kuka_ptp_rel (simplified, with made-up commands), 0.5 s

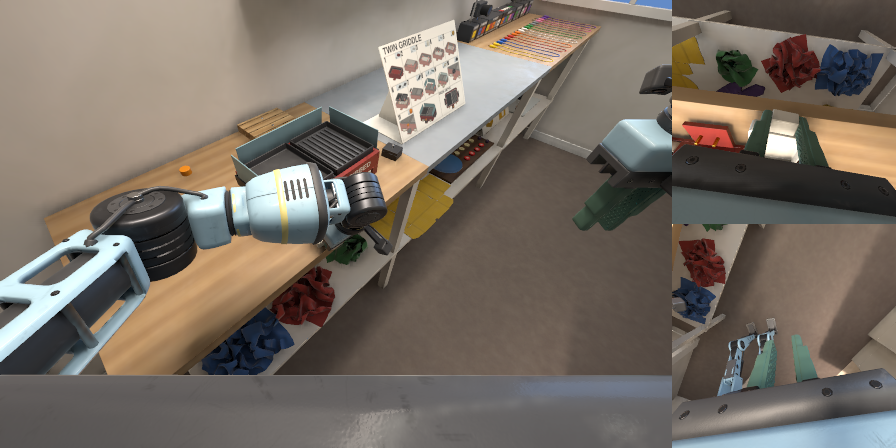R joints 96 66 -53 124 103 -115 -121, 359 -327 292, 1 0 -100, 0 -100 0, 21. L joints 89 3 -92 76 55 -91 114, 517 1 29, 27 22 -94, -62 78 0, 31. Torso joints 481. Base. Head 0 50. Camera 137 0 548, 64 0 -77, 0 -100 0

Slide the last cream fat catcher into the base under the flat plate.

L: PTP_REL {A1 0.19, A2 -1.97, A3 2.22, A4 -12.16, A5 0.54, A6 1.18, A7 -2.77}
L: GRIP(0.0)
